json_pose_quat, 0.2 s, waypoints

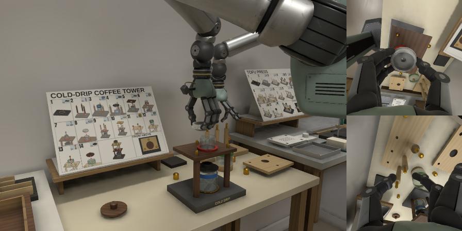R 543 -303 203, 0 0 -100, -99 -14 0, 35, tips 0 -27 145, 23 103 129, 0 25 146, -23 102 129. L 419 66 269, 0 1 -100, 98 -21 0, 52, tips 0 34 145, 23 -29 146, 0 -36 147, -23 -28 146. Base. Camera -13 815 466, 58 -79 -20, -81 -59 -1
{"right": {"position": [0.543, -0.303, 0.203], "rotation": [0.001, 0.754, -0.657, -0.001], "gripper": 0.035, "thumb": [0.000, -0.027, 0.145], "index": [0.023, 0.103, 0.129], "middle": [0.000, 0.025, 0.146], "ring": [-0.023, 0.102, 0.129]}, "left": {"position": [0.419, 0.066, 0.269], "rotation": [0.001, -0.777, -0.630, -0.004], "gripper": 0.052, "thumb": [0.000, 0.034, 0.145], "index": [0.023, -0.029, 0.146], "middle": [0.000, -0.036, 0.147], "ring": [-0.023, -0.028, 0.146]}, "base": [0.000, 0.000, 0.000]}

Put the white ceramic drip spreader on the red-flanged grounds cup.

{"right": {"position": [0.542, -0.303, 0.203], "rotation": [0.000, 0.750, -0.661, 0.000], "middle": [0.000, 0.026, 0.146], "ring": [-0.023, 0.102, 0.130]}, "left": {"position": [0.409, 0.039, 0.259], "rotation": [0.001, -0.777, -0.629, 0.001], "gripper": 0.038, "thumb": [0.000, 0.024, 0.142], "index": [0.023, -0.026, 0.146], "middle": [0.000, -0.025, 0.145], "ring": [-0.023, -0.026, 0.146]}}
